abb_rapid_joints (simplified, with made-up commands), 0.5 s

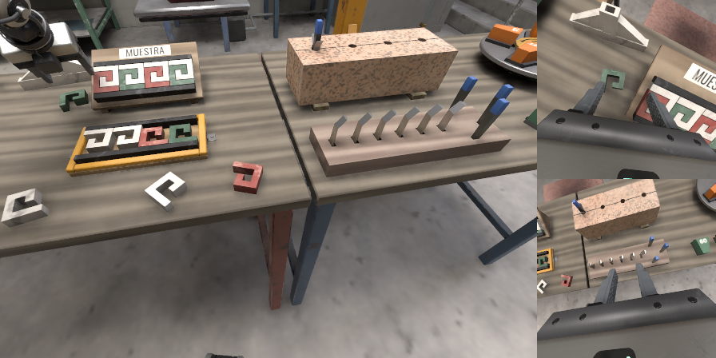R joints 88 59 -42 105 -96 104 25, 471 -297 311, 56 15 -82, 26 -97 0, 33. L joints 97 53 -103 61 -106 57 43, 637 490 91, 51 27 -81, 47 -88 0, 75. Torso joints 360. Base. Camera 117 6 379, 64 5 -76, 7 -100 0
T_ROB_R: MoveAbsJ [88.5,59.3,-42.0,104.6,-96.3,104.4,25.5], v10, fine, tool0;
T_ROB_R: g_MoveTo 33.1;
T_ROB_L: MoveAbsJ [96.7,53.1,-103.1,60.8,-106.0,57.3,43.0], v10, fine, tool0;
T_ROB_L: g_MoveTo 74.6;
Set_torso [360.2];
Set_base [0.0,0.0,0.0];

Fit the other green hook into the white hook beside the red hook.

T_ROB_L: MoveAbsJ [90.4,45.9,-100.1,39.6,-98.9,52.8,30.3], v200, fine, tool0;
